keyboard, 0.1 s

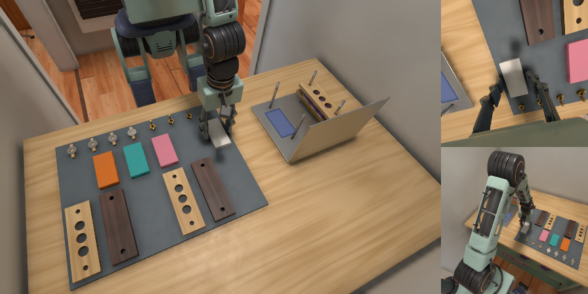R 19 564 420, 0 100 0, -92 0 -40, 61. Base. Camera 605, 4 84 53, 100 -5 0

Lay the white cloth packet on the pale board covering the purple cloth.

> f2
